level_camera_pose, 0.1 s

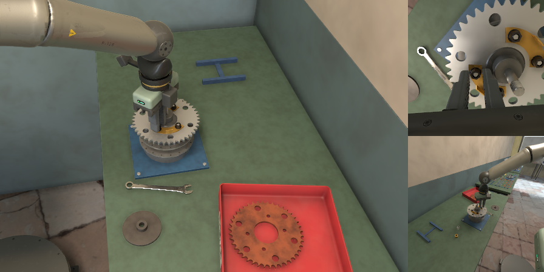R -79 649 653, 0 100 0, 48 0 88, 17. Camera 777, 3 73 69, 100 -4 0
R480662413500600500548500588017

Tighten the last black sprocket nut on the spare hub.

R480664413500600500539500592017
